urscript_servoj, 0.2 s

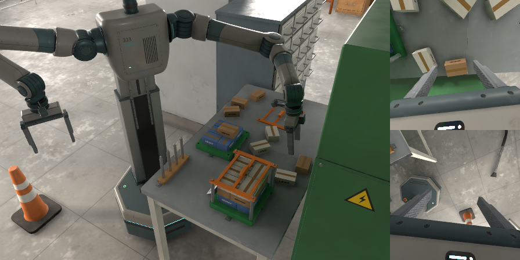R joints -6 111 -6 132 -82 66 -140, 382 -465 283, 0 0 -100, 0 -100 0, 128. L joints 71 54 -82 80 -107 76 -116, 680 477 120, 12 9 -99, -60 80 0, 100. Torso joints 808. Base. Camera 1507 -358 1070, -73 32 -61, 43 90 -4
servoj([-0.1112, 1.9456, -0.1075, 2.2960, -1.4247, 1.1596, -2.4468]) # right
rq_move(0) # right
servoj([1.2423, 0.9488, -1.4375, 1.3950, -1.8739, 1.3314, -2.0280]) # left
rq_move(56) # left
set_torso([0.808])
set_base([0.000, 0.000, 0.0000])

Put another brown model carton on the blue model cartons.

servoj([-0.1088, 1.9457, -0.1088, 2.2964, -1.4233, 1.1603, -2.4474]) # right
servoj([1.2318, 0.8537, -1.4419, 1.1415, -1.8582, 1.2685, -2.1660]) # left
set_base([0.000, 0.000, -0.0004])
